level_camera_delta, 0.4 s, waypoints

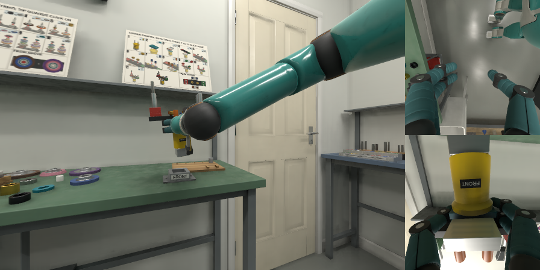R -80 -32 481, -34 -3 94, -94 11 -33, 58, tips 0 -39 145, 12 38 147, -12 35 146. L -264 -75 53, 1 100 1, 28 1 -96, 56, tips 0 37 146, 12 -36 147, -12 -36 147. Base. Head -18 0. Camera 160, 0 0 100, 100 0 0

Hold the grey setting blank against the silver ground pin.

R512461484520489474486t500532490i500474494m500476494 L501500499500499501501t500499500i500500500m500500500 B501500500 E500500
